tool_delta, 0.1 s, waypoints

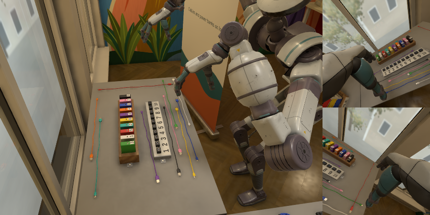R -23 552 1341, 0 100 -1, -98 0 -17, 119, tips 21 -14 152, 30 130 154, 6 130 155. L 138 551 835, 0 100 -1, 98 0 18, 119, tips 21 13 152, 30 -130 154, 6 -130 154. Base. Camera 880, 0 61 79, 100 0 0

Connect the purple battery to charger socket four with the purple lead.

R503502501500499500500t500500500 L497498501500501500500 B572588570
